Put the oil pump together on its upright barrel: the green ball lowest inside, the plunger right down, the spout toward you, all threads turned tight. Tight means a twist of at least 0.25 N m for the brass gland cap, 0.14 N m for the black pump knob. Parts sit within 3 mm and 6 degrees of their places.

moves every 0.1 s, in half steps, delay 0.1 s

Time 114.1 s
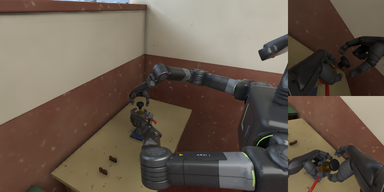C529 R496619453500600500404500528071t515504624i524589626m507590625r490540563l478539557e586591486 L497632454519504598598500481025t515481624i515425625m507456573r490459564l478461556e512599333

Rr500500502l500500502 Ll501500502
Lr500501501
R502498501
hold
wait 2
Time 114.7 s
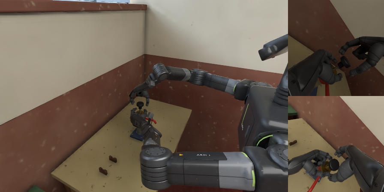C529 R496619454500600500404500528070t515504624i524589626m507590625r490540566l479539559e586591486 L497632454519504598598500481025t515481624i515425625m507456574r490460566l479461559e512599333

R502482497t500497500i500503500m500503500 L499498486t500504500i500496500
R507466500497500501500t500495500i500505500m500505500 L496496472t500510500i500491500
R526450511492504505500 L492494451t500515500i500486500e493488461
R551448524486508508500 L491492438t500516500i500485500
R580456542477512514500 L489488425496500500500
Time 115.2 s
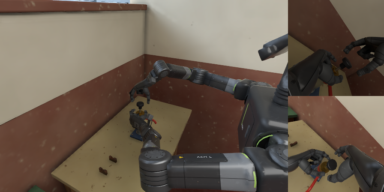C529 R498614454499600498404500529078t515500624i524593626m507594625r490540566l479539559e588589487 L496632449519504598598500481038t515490624i515416625m507456574r490460566l479461559e512598329

R600472551473514517500 L492482418492500502500
R607480558471516517500e636518562 L491474408486498503500
R602482553472516516500 L494468403485498502500
R579486539478512513500 L491466403483498501500
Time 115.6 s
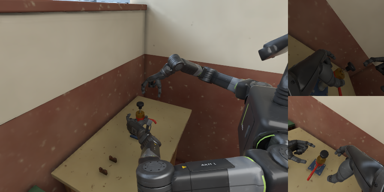C529 R515607463487598482408495538080t515499624i524594626m507594625r490540566l479539559e608591499 L494629433518509598598500482054t515500624i515406625m507456574r490460566l479461559e511592313

R553492525486506508500 L493472411485498502500
R526496511491502504500 L492478432487498502500
L495486455492500502500
L497492477
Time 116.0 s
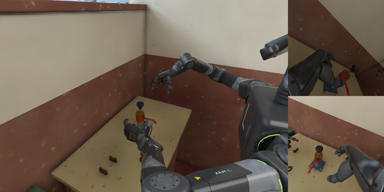C529 R527605469479594472411493544080t515499624i524594626m507594625r490540566l479539559e625593503 L492624416516520597599499484054t515501624i515406625m507456574r490460566l479461559e514581297

hold
hold
hold
hold
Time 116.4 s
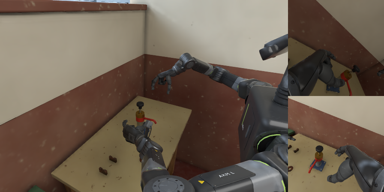C529 R527606469479594471411494544080t515499624i524594626m507594625r490540566l479539559e625593503 L492623413516521596599500483054t515501624i515406625m507456574r490460566l479461559e515580295

R501498498
hold
hold
hold
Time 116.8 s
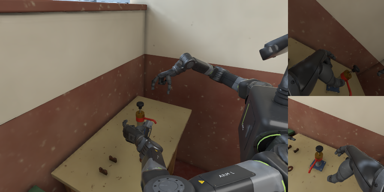C529 R527606469479594471411494544080t515499624i524594626m507594625r490540566l479539559e625593503 L492623413516521596599500483054t515501624i515406625m507456574r490460566l479461559e515580295

hold
hold
hold
hold
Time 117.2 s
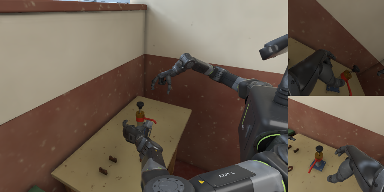C529 R527606469479594471411494544080t515499624i524594626m507594625r490540566l479539559e625593503 L492623413516521596599500483054t515501624i515406625m507456574r490460566l479461559e515580295

done
